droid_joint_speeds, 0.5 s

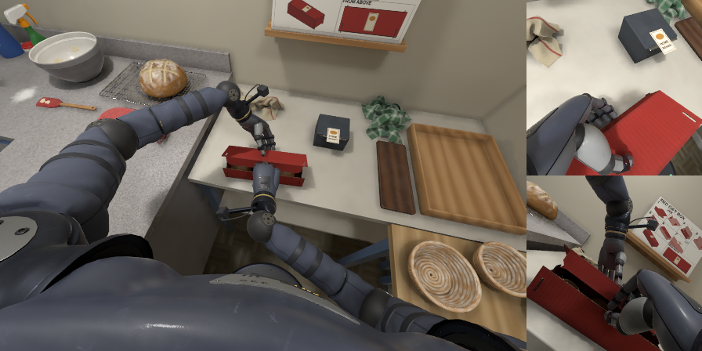R joints 10 5 -67 104 -54 -65 67, 444 99 78, 60 11 -79, 78 14 61, 0, tips 15 37 124, 16 54 125, 6 44 74, -10 40 66, -21 39 59. L joints 59 35 -71 75 93 -66 35, 539 101 82, -60 -46 -66, -80 24 56, 64, tips 17 -7 124, 21 -85 125, 4 -86 125, -13 -86 122, -28 -89 109. Torso joints 780. Base. Camera 115 16 635, 49 12 -86, 23 -97 0

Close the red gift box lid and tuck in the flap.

[0.00, 0.00, 0.00, 0.00, 0.00, 0.00, 0.00, 0.96, 0.000, 0.000, 0.000, 0.000, 0.002, 0.000, 0.000, 0.000, 0.000, 0.000, 0.000, 0.000, 0.000, 0.000, 0.000, 0.00, 0.00, 0.00, 0.00, 0.00, 0.00, 0.00, 0.36, -0.007, -0.004, 0.000, 0.000, 0.000, 0.000, 0.000, 0.000, 0.000, 0.000, 0.000, 0.000, 0.000, 0.000, 0.000, 0.000, 0.000, 0.000, 0.000]
